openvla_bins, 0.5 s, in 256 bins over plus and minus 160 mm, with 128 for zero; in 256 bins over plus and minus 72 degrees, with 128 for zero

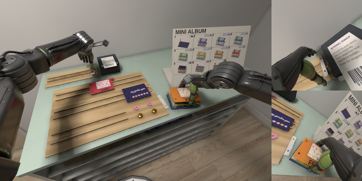R 239 14 561, -2 69 73, -9 -72 68, 86, tips 15 -2 125, 24 99 126, 6 98 126, -10 43 56, -22 42 51. L -281 -155 735, -10 71 70, 42 66 -62, 96, tips 15 13 123, 21 -106 124, 4 -106 126, -12 -107 121, -28 -104 102. Base. Head 6 46. Camera 1272, 0 -70 -72

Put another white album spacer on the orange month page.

128 136 136 128 128 128 188 129 128 128 128 128 128 128 128 128 128 128 128 128 128 128 127 142 144 126 129 128 255 128 128 128 128 128 128 128 128 128 128 128 128 128 128 128 128 128 128 128 128
